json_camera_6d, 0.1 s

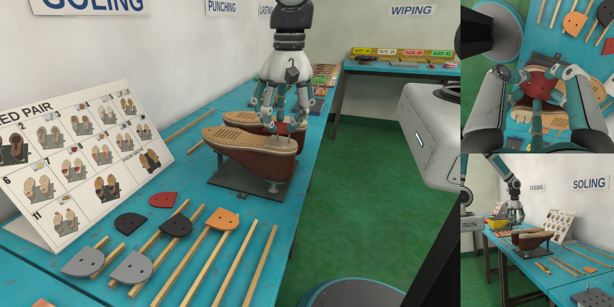R 114 -71 554, 1 88 47, -50 -41 77, 50, tips 0 -32 145, 33 -11 146, 20 27 145, -20 27 146, -33 -11 146. Base. Camera 1209, -1 -88 -48
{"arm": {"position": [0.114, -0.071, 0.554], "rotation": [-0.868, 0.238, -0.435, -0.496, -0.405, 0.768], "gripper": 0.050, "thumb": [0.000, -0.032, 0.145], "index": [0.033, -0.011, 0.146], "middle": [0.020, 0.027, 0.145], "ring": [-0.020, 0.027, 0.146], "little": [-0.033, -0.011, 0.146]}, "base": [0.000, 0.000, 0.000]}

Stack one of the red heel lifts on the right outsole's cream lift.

{"arm": {"position": [0.121, -0.072, 0.564], "rotation": [-0.869, 0.243, -0.432, -0.495, -0.407, 0.767], "gripper": 0.036, "thumb": [0.000, -0.031, 0.145], "index": [0.029, -0.010, 0.145], "middle": [0.018, 0.024, 0.144], "ring": [-0.018, 0.025, 0.145], "little": [-0.030, -0.009, 0.145]}, "base": [0.000, 0.000, 0.000]}
